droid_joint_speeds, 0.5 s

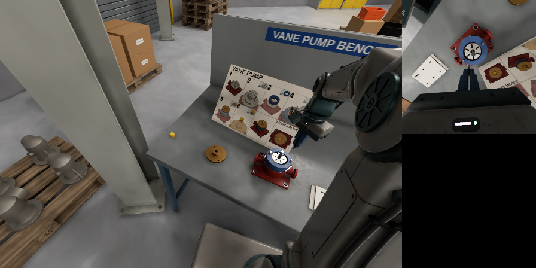R joints -16 11 -21 111 4 58 39, 483 -24 1043, -1 -1 -100, 72 70 -1, 3. Torso joints 505. Base. Camera -1 176 1516, 64 22 -74, 32 -95 0

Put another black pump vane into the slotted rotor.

[-0.01, 0.13, 0.08, 0.09, 0.06, -0.22, -0.12, 1.00, 0.000, 0.000, 0.000, 0.000]
